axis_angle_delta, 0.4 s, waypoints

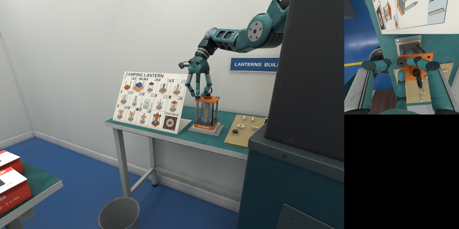R 222 495 184, 0 0 -100, 93 -36 0, 30, tips 0 -24 153, 20 11 152, -20 11 152. Base. Camera -408 41 370, 66 66 -35, 70 -72 -2

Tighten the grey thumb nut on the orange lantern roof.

position: -0.1 0.1 -0.2; rotation: 0.00 0.00 1.00 21.2; gripper: 3.4; thumb: 0.0 -0.1 0.0; index: 0.2 0.1 0.0; middle: -0.2 0.1 0.0
base: 0.0 0.0 0.0
